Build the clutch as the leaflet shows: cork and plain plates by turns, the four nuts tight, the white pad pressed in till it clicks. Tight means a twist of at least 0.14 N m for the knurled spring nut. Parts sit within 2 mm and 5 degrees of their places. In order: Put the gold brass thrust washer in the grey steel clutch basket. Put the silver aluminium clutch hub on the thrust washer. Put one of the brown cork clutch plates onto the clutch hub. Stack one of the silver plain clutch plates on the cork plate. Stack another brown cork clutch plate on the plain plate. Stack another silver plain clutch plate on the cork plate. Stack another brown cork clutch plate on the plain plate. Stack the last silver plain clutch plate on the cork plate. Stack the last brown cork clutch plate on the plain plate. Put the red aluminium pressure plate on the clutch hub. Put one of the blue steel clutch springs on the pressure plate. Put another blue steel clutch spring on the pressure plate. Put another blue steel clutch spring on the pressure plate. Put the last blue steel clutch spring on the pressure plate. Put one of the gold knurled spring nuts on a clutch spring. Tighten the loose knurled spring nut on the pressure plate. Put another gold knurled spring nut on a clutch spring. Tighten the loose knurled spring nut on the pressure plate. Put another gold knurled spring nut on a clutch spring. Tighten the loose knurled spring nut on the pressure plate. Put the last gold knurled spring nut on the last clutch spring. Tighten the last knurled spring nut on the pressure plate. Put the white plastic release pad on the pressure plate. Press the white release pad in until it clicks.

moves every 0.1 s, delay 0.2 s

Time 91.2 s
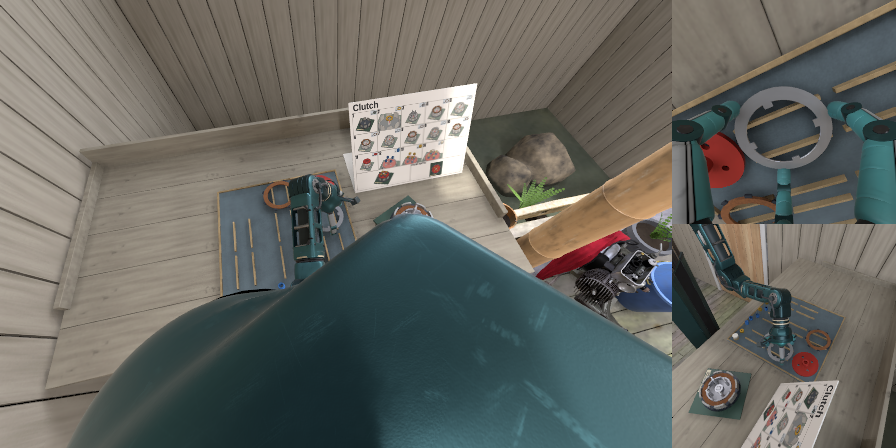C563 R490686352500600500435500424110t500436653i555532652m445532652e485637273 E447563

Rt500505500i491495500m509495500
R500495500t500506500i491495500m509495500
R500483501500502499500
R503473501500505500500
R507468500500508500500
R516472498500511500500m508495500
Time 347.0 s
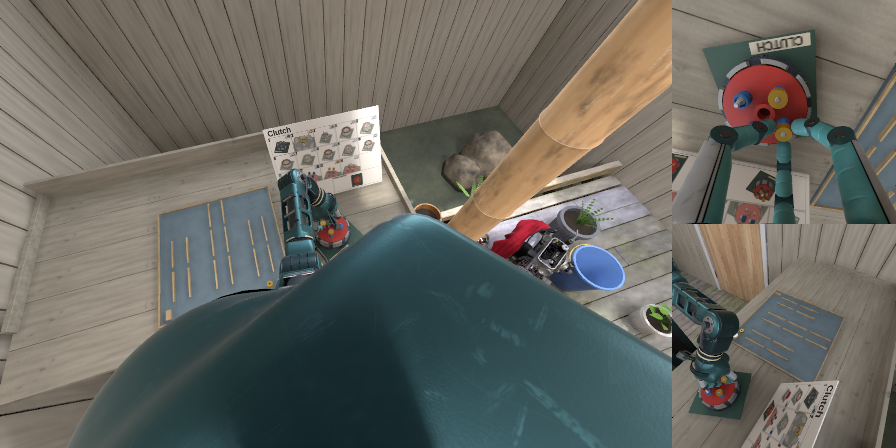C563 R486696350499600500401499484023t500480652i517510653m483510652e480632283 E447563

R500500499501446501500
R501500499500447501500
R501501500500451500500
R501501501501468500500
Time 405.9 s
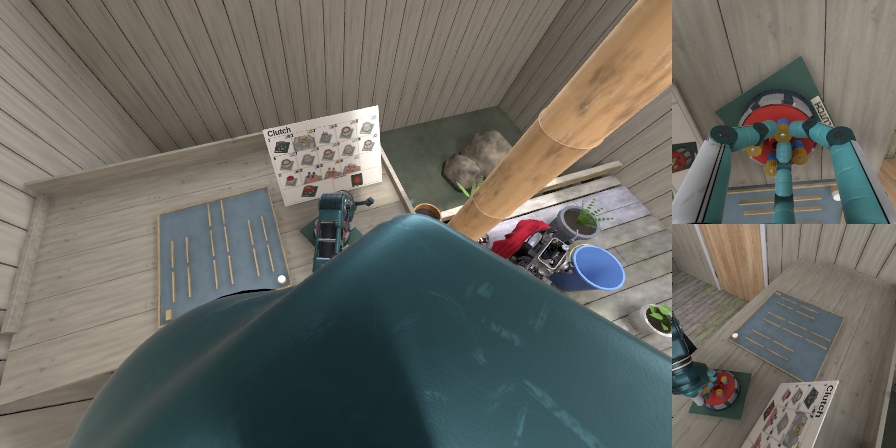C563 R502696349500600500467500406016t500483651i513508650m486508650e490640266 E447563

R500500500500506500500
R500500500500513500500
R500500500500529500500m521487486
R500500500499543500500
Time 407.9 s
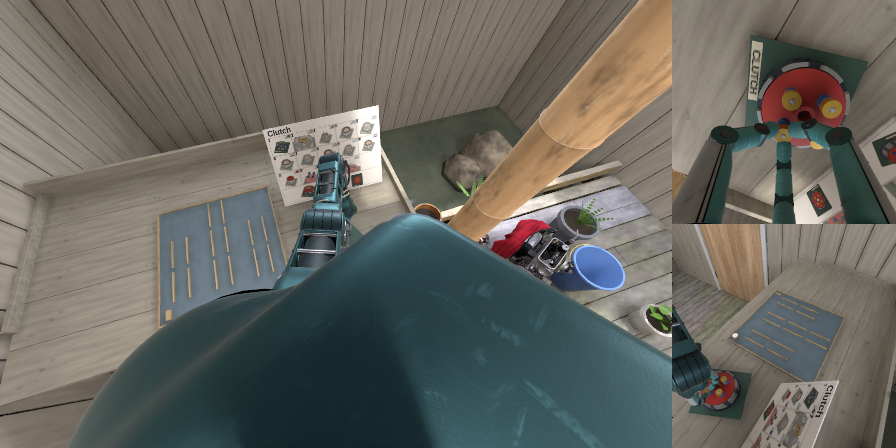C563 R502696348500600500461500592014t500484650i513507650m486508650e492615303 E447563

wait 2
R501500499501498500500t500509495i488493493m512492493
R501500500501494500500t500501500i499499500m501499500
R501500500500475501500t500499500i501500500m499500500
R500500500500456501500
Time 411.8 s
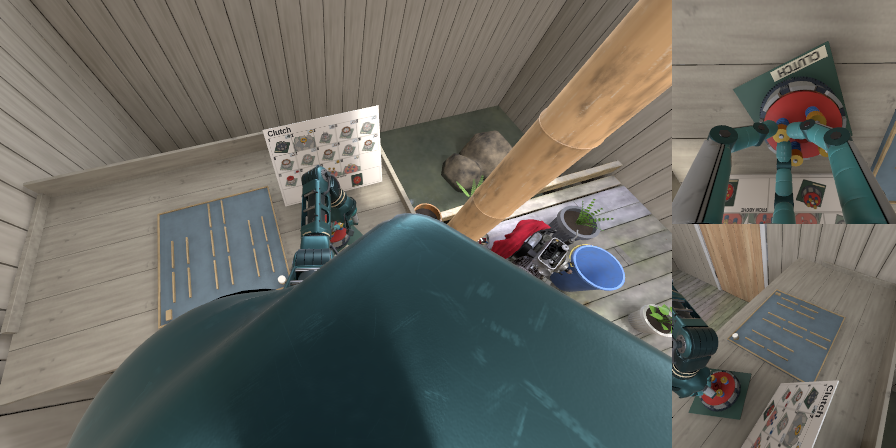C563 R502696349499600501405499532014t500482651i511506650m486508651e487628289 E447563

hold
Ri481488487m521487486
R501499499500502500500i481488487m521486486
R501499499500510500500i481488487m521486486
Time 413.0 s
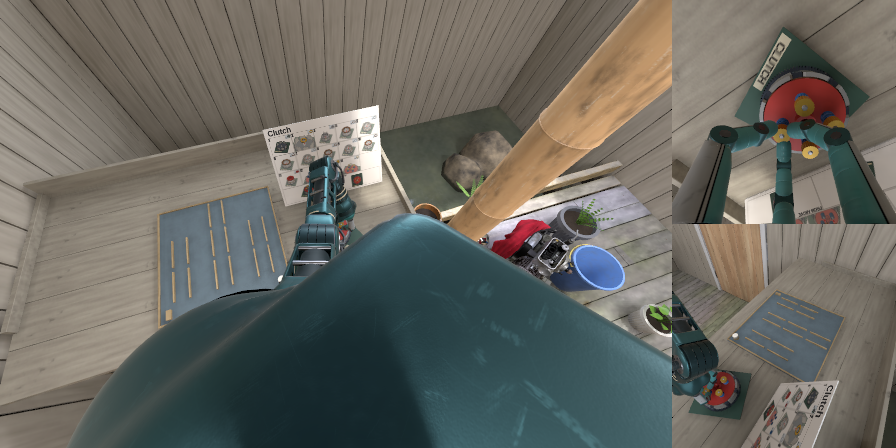C563 R502696349500600500429500570014t500483651i511506650m486508651e489621297 E447563

R502499499500515500500i482487487m520486486
R502499499499507500500i482487487m520486486
Ri481487487m520486486
R501499498t500517490i481487486m520486485
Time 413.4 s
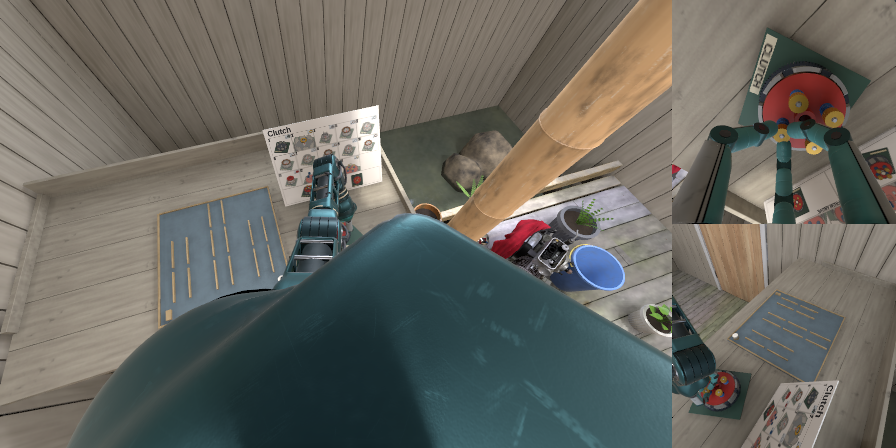C563 R502696349500600500443500582014t500483651i511507650m486508651e490618300 E447563

Ri481487486m520486485
R501499498500500500500i481487486m520485485
Ri481487487m520485486
Ri481487487m520485486
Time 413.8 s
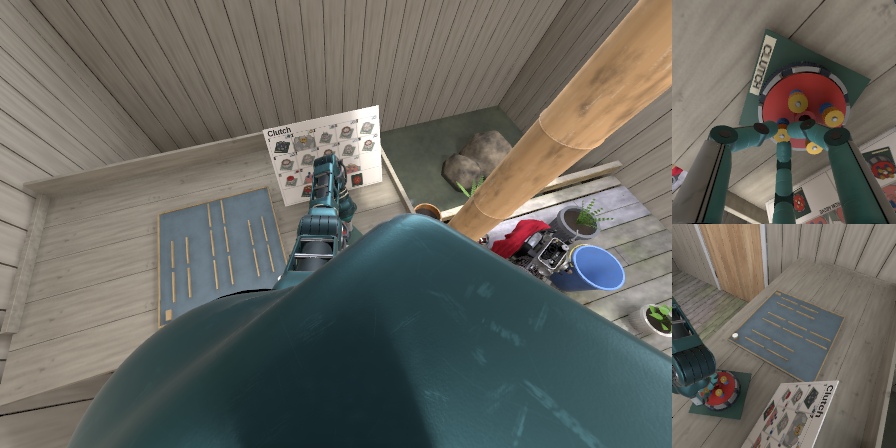C563 R502696349500600500444500583014t500483650i511507650m486508651e490618301 E447563

R501499499500501500500t500517491i481486486m520485486
R501499499500510500500i481486486m520485486
R501499499500519500500i481486486m520485486
R501499499499515500500i481486486m520485486
Ri481486486m520485486
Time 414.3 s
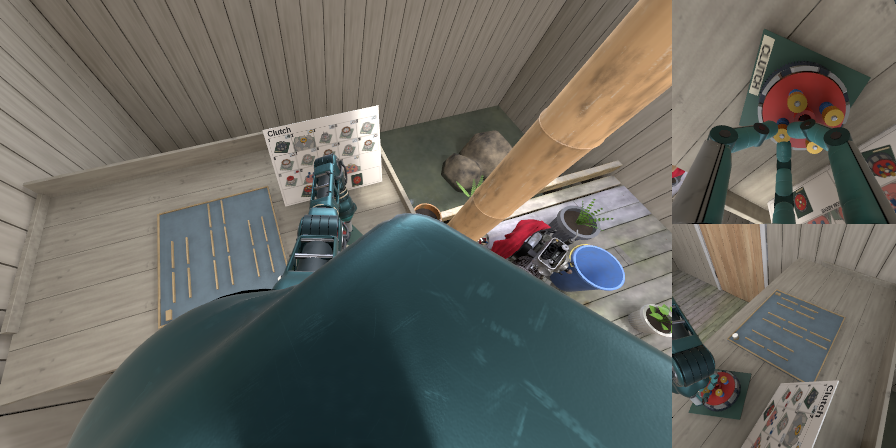C563 R502696349500600500449500586014t500483650i511507650m486508651e490617301 E447563

R501499498500502500500i481486486m520485486
Ri481486486m520485486
Ri481486486m520485486
Rt500514493i485489489m517488489
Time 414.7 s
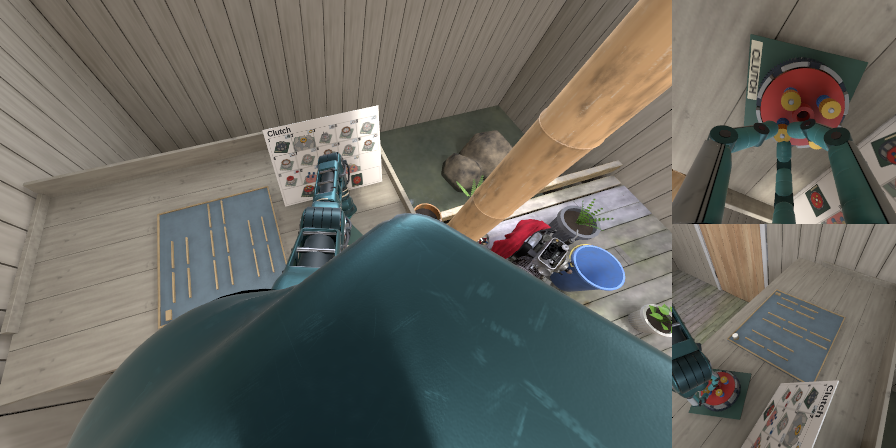C563 R502696349500600500461500592014t500483650i512507650m486508651e491615303 E447563

R501499499500499500500t500505498i494495497m507495497
R501500499500496500500t500499500i499500500m499500500
R501500499500480500500i500500499
R500500499500462500500i499500499
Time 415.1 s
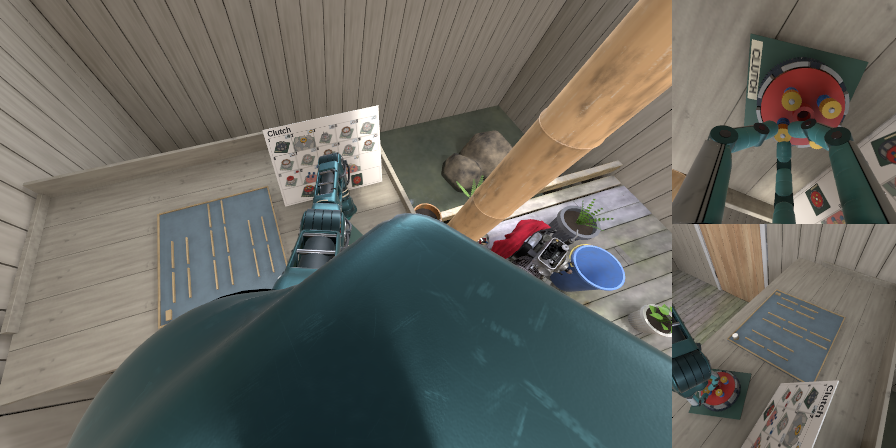C563 R502696349500600501460500591016t500483651i513507651m486508651e491615303 E447563

R500500499500454500500
R500500499500452499500
R500500499500451499500
R500500499500454500500i497498499m502499499
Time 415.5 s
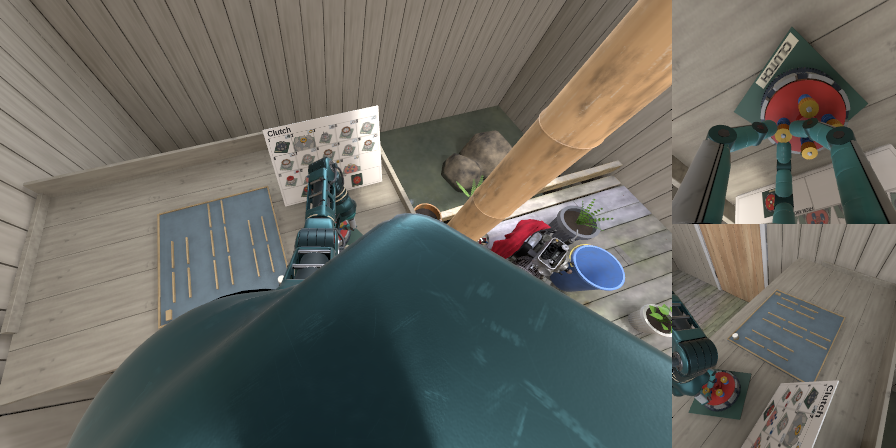C563 R502696349499600500417499556019t500482651i514508651m484509651e488623296 E447563

R500500499500470500500
R500500500500488499500i497498499
hold
Ri497498499m503498499
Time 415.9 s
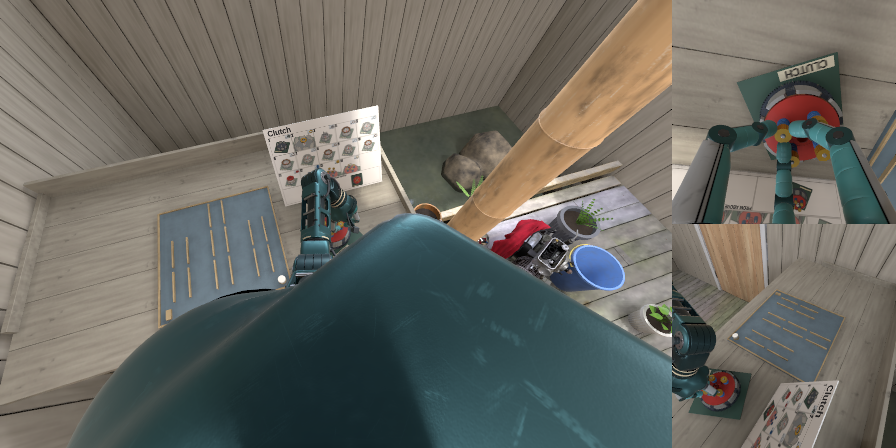C563 R502696349500600500400500505018t500482650i514508651m484509651e486631285 E447563

hold
Ri496498498
Rt500501500i495497498m505497498
R500500500500501500500t500507497i489494494m511494494
Rt500511495i484491490m517490490
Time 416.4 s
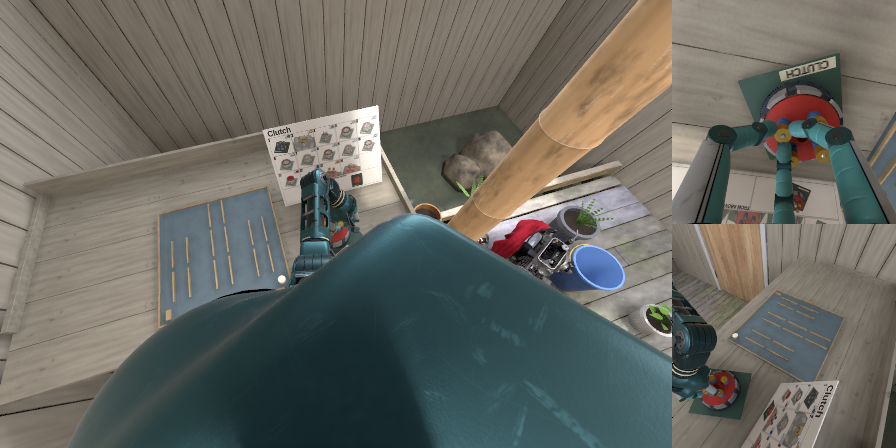C563 R502696349500600500400500505018t500482650i513508651m485509651e486631284 E447563

R500500500500502500500
R501500500500504500500i485491491
R501500499500507500500m515491491
R500500499500513500500
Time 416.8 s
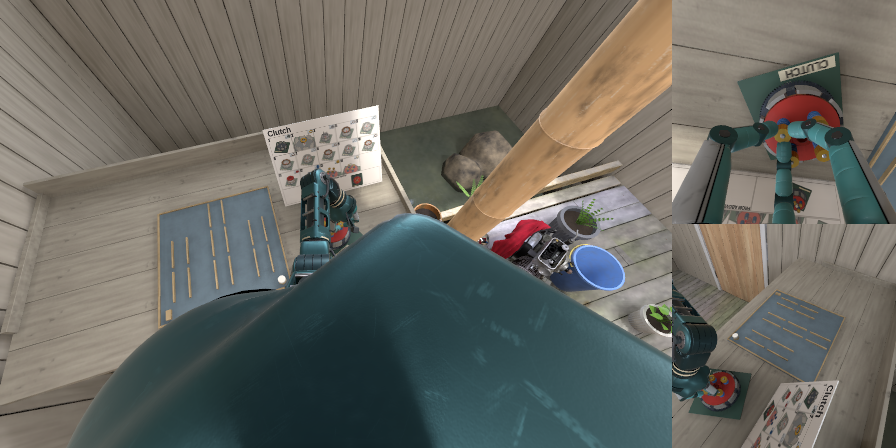C563 R502696349500600500400500507015t500483650i512507650m486508651e486631284 E447563

R500500500500521500500t500512494i483490489m518490489
R501500500500527501500t500513493i482489488m519489488
R501500500500529500500t500515492i479488486m521488486
R501499500500524500500t500516492i478487485m522487485
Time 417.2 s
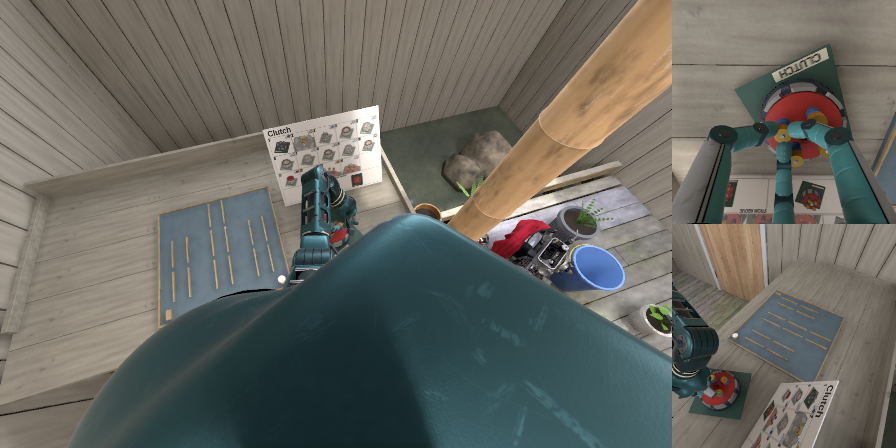C563 R502696349500600500404500526015t500483650i512507650m486508651e486629288 E447563

R501499500500513500500
hold
hold
R501500500500511500500
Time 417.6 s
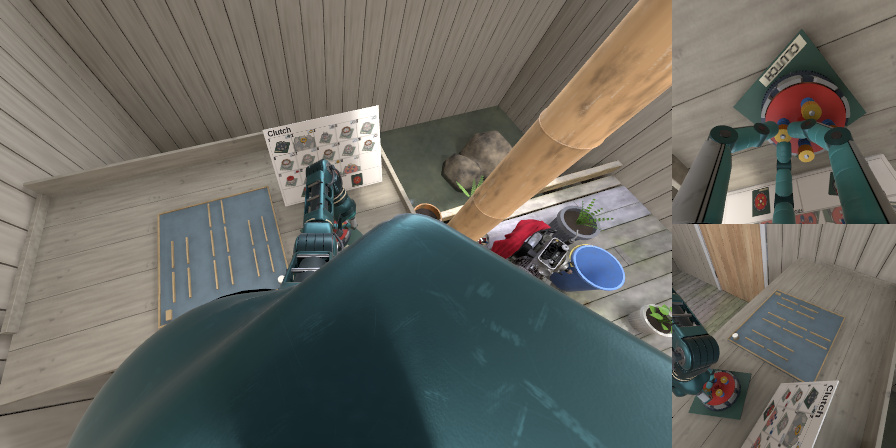C563 R502696349500600500417500556015t500484650i512507650m486508651e488624294 E447563

R501500500500519500500
R501499500500515500500
Ri481489487
hold
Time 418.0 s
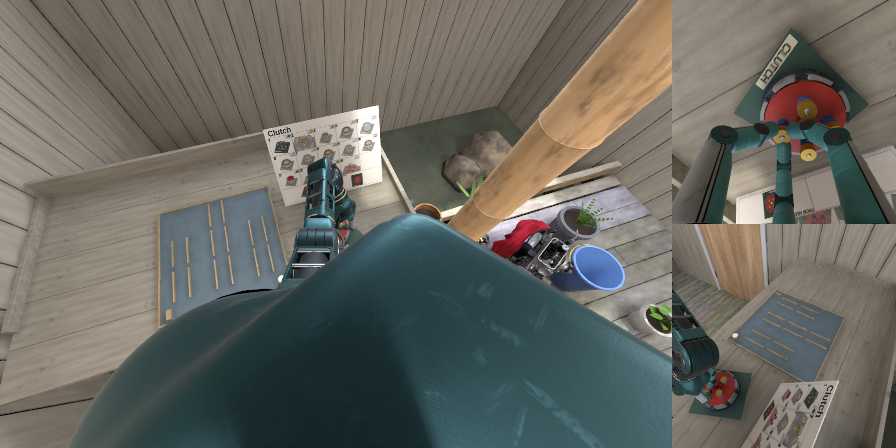C563 R502696349500600500426500567014t500484650i511506650m485509651e488622297 E447563

hold
R502499500500511500500t500521488i476486482m529483478
R502499500500520500500t500522486i474486480m531482476
R503499499500515500500t500523486m531482476
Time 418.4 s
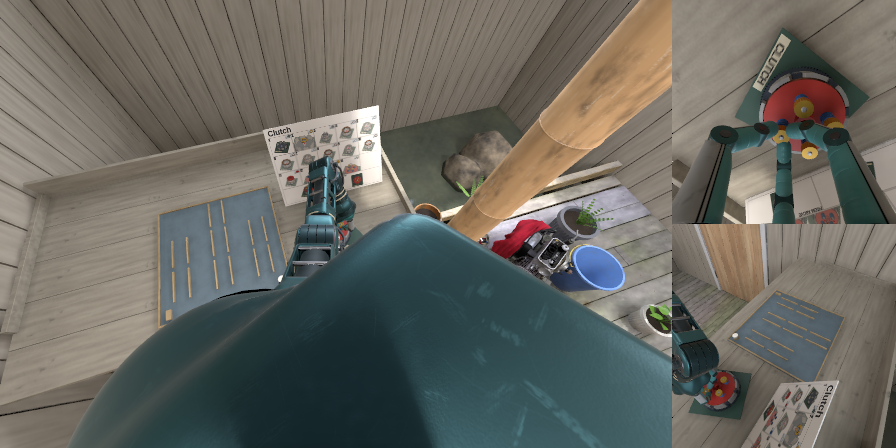C563 R502696349500600500429500571014t500483650i510506650m485509651e489621297 E447563

R503499499m530482476
hold
R503499498500501500500
Rt500524485i476486481m529482476
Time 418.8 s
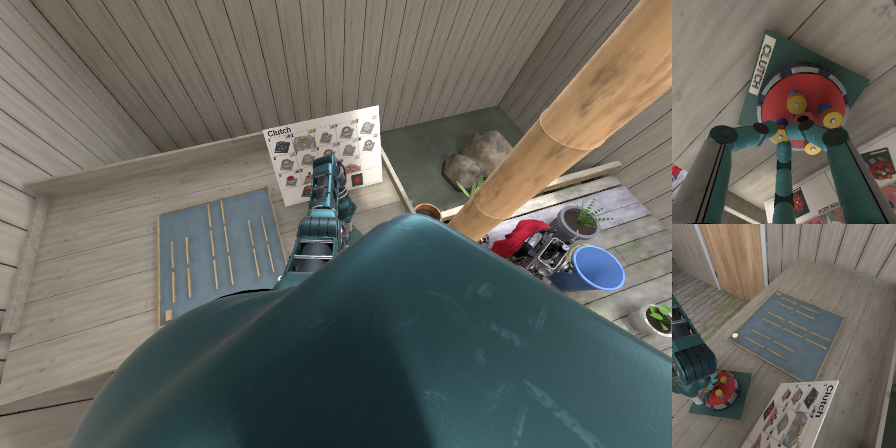C563 R502696349500600500444500583013t500483651i510506649m486508651e490618300 E447563

R501500499500500500500m529481477
Rm529481476
R501499499i476486482m529481477
Rm529481477
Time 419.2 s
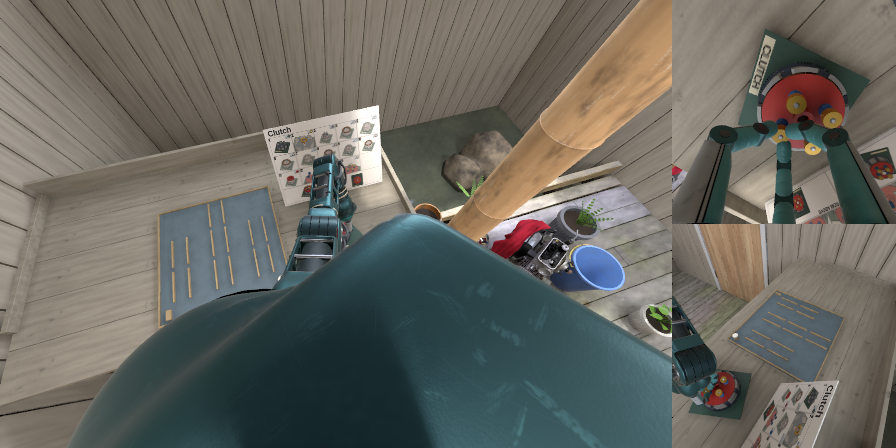C563 R502696349500600500444500583013t500482651i509505649m486508650e490618300 E447563

R500500500500500500500m529481477
Rm529481476
Rm529481477
Ri477487483m528480477
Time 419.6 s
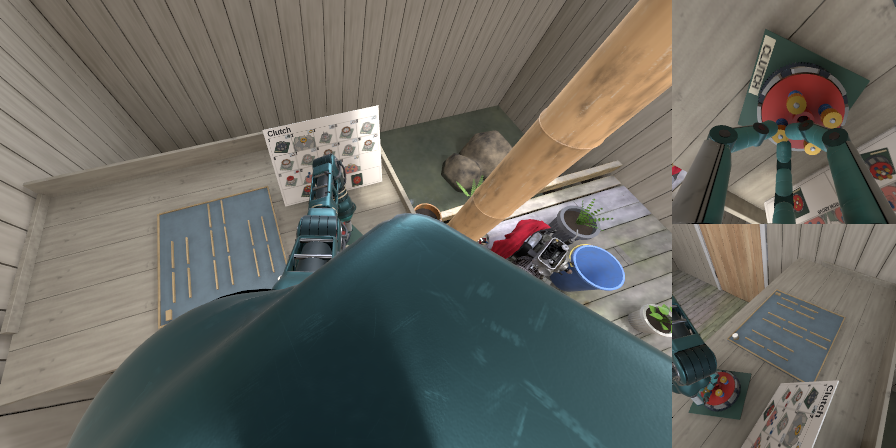C563 R501696349500600500443500582013t500482651i509505649m486508650e490618301 E447563

Rm528480477
R500500500500500500500t499525485m528480477
Rt499525485m528480477
Rt499525485m528480477
Rt499525485m528479477
Rt500517491i485491490m519486487
Rt500504498i496498498m505496497
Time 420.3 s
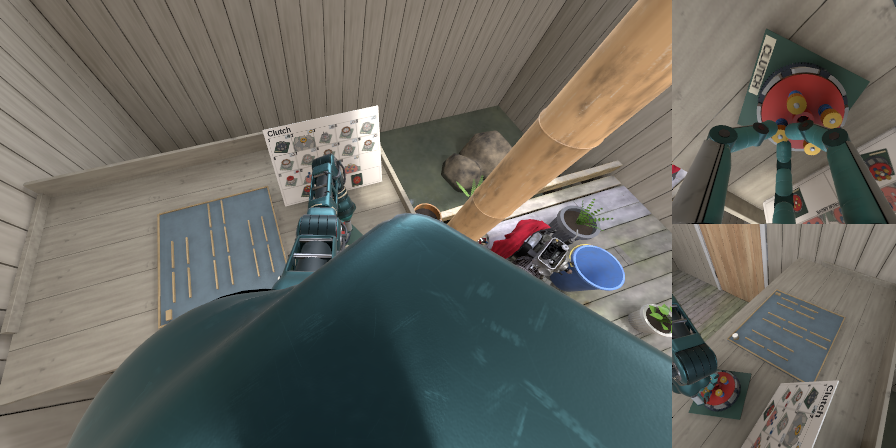C563 R501696349500600500442500582013t500482651i509505649m486508650e489618301 E447563

Rt500499500i501500500m499500500
Rt500499500m499501500
Rt500499500i501501500m499501500
hold
hold
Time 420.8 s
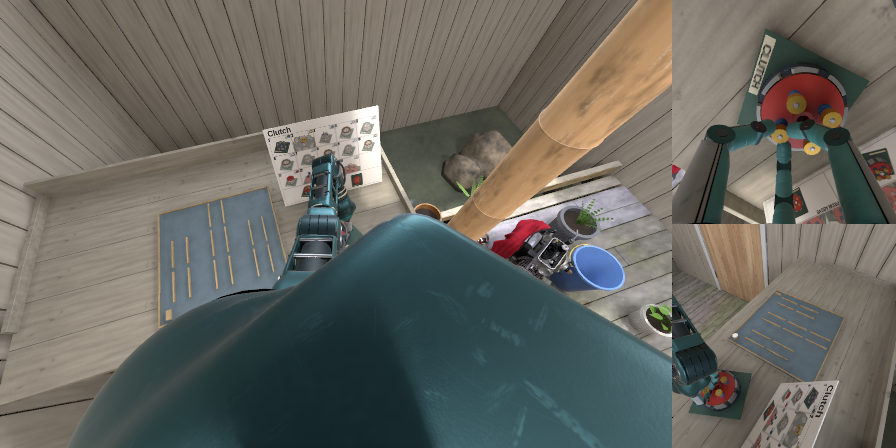C563 R501696349500600500443500582018t500480651i511506650m484509651e489618301 E447563

Ri500500499
hold
Rm500500499
hold
R501499500500499500500t500496500i503502500m497502500
R502497499500497500500t500493501i511506502m494504501
R502495498500493500500t500493501i511507502m494504501
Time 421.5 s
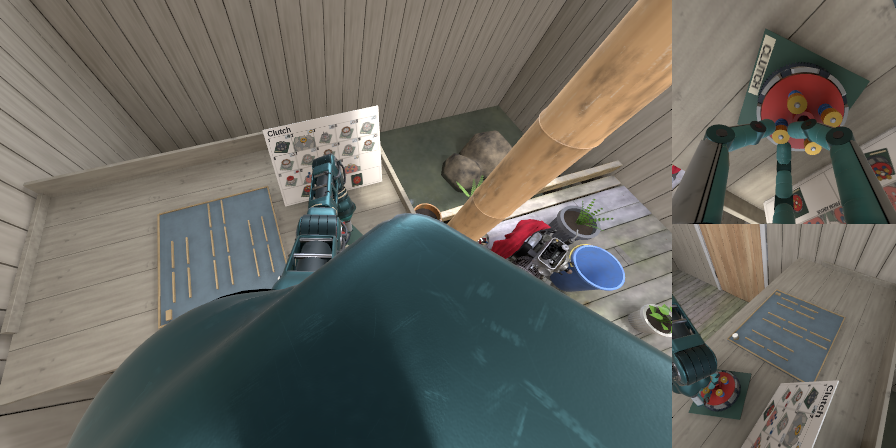C563 R501696349500600500443500582019t500479651i512507649m483510651e489618301 E447563

R501494498500488500500t500497501i508505502m495503501
R500492499500484500500t500499501
R499491499500482500500i502501501
R498491499500482500500
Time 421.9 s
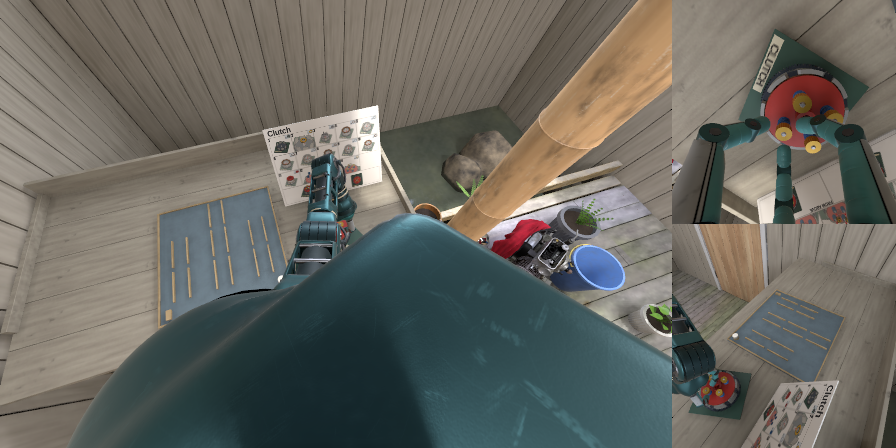C563 R502694349500600500435500576037t500472652i523513651m477513652e489621298 E447563

R497491497500482500500m499500501
R494492494500482500500
R488495489500482500500
R482499484500482499500
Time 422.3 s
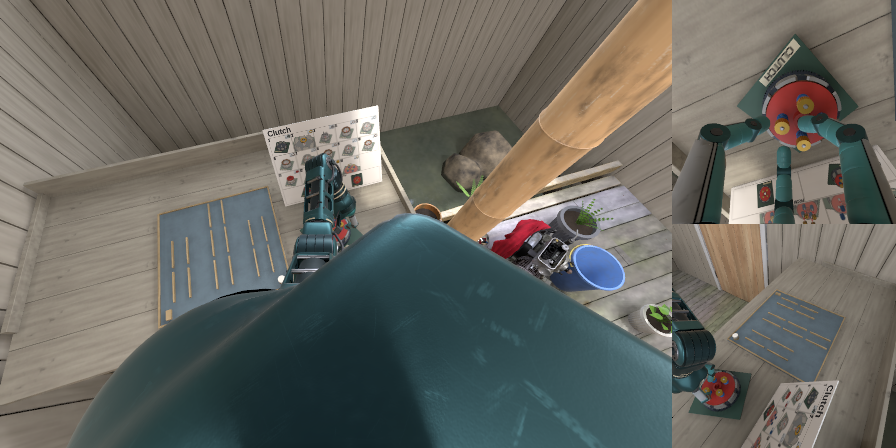C563 R501690348500600500417500555039t500472653i524514652m476514652e487626292 E447563

R475502477500482499500
R471504473500482500500
R469504471500482501500
R468503471500483500500
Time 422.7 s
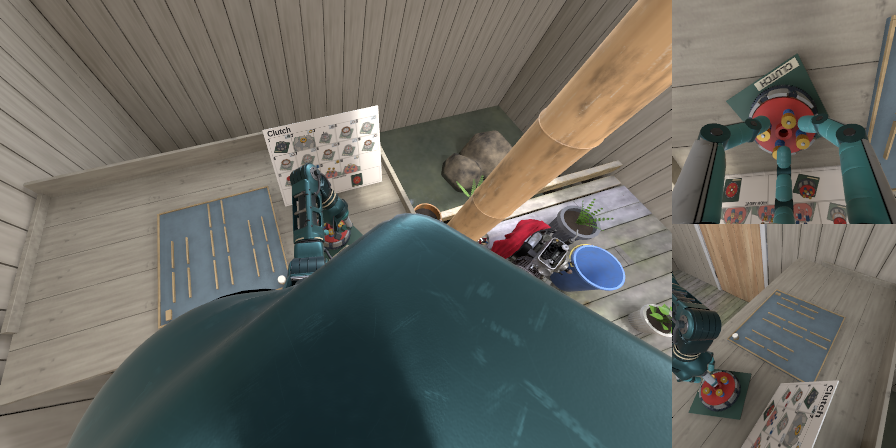C563 R494689341500600500405500531040t500472653i524514652m475514653e483633281 E447563

R466503469500483500500
R464506467500483500500
R464511467500485501500
R464515468500487501500
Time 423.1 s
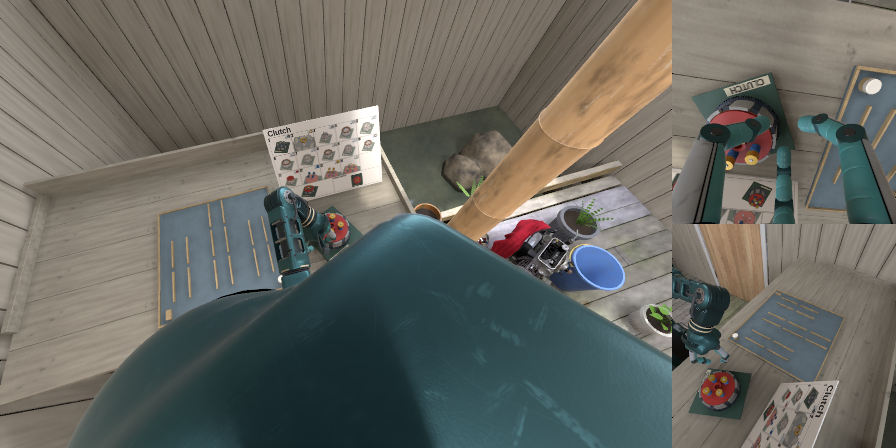C563 R479691328501600500400501504040t500472653i524514652m475514653e480639266 E447563

R464514468499486501500
R467512469499484500500
R472512474500484500500
R480513481500485501500
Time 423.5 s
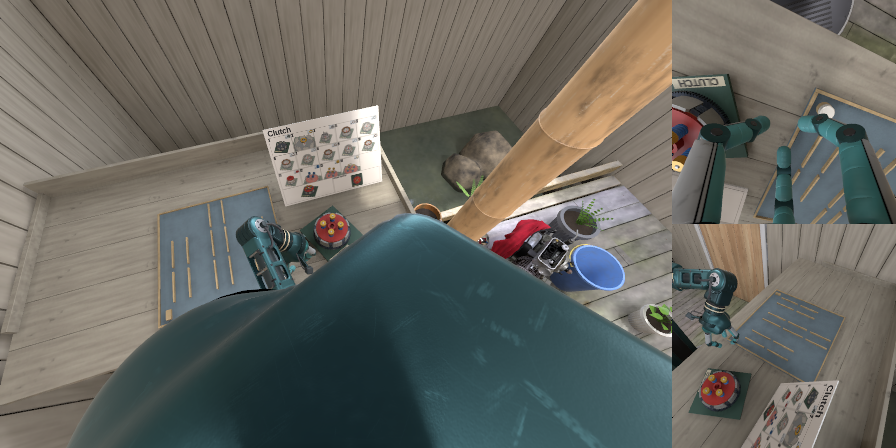C563 R464696314500600500402500482040t500472653i524514652m475514653e479642254 E447563

R488514489499488501500
R495513496499492501500
R498508499
hold
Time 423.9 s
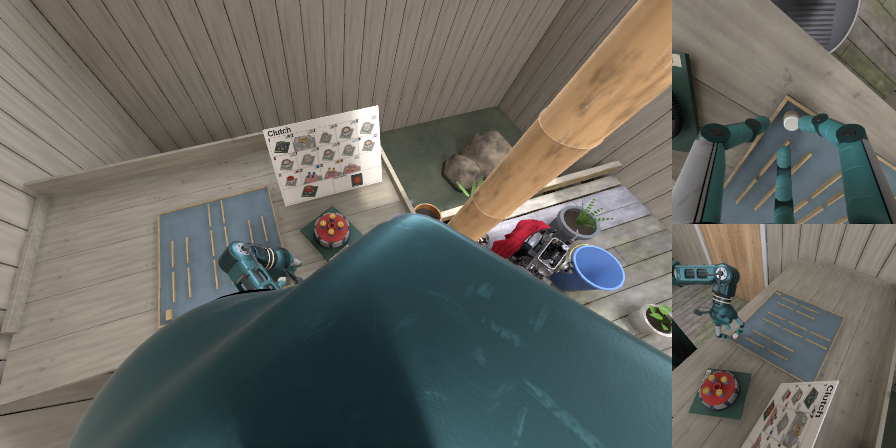C563 R454702306501600500408501461040t500472653i524514652m475514653e480643248 E447563

hold
hold
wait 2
R501499501
hold
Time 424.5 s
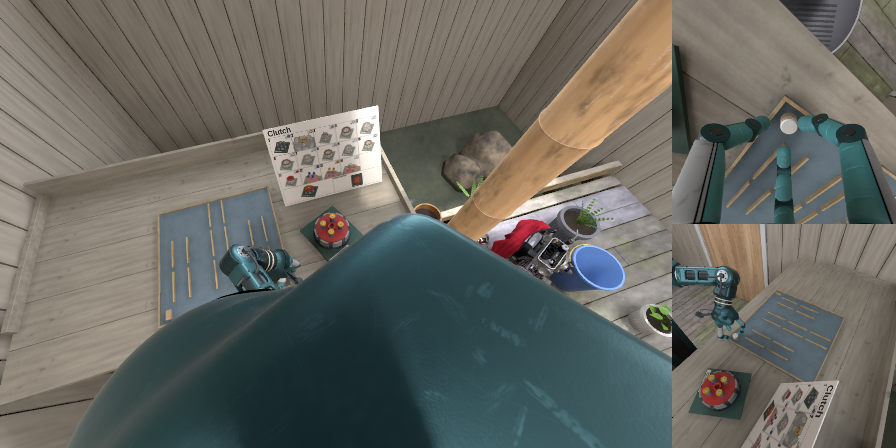C563 R454704305500600500409500458040t500472653i524514652m475514653e481643248 E447563

hold
hold
R499508500
R499516500
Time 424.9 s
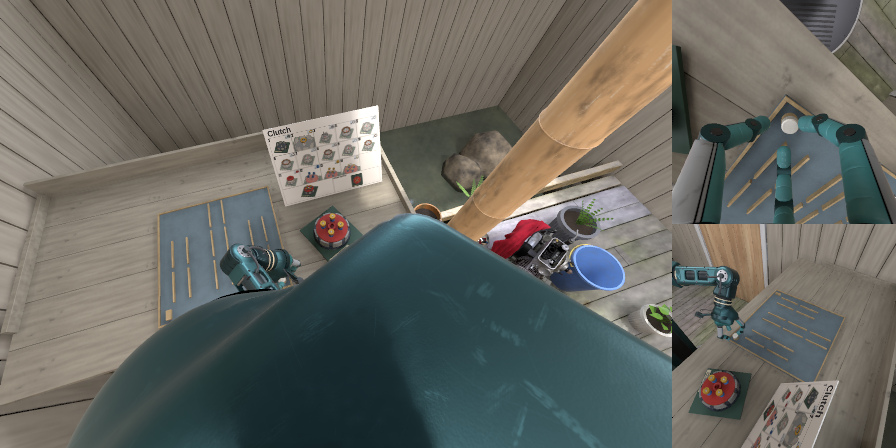C563 R454704305500600500409500458040t500472653i524514652m475514653e481643248 E447563

R499518500
R499515500501500500500
R500509500
hold
